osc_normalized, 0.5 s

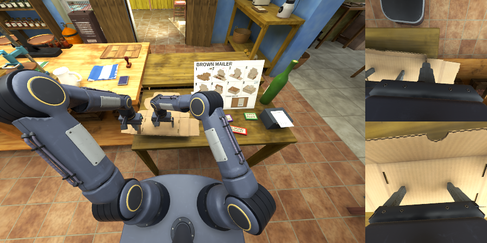R 499 146 15, 1 0 -100, 0 100 0, 110. L 426 294 83, 0 0 -100, 0 100 0, 0. Base. Head 2 54. Camera 42 3 705, 58 2 -81, 4 -100 0

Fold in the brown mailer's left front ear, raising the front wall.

[0.002, -0.001, -0.002, 0.000, 0.000, 0.000, -1.00, 0.197, 0.000, -0.050, 0.000, 0.000, 0.000, 1.00, 0.000, 0.000, 0.000, 0.000, 0.000]
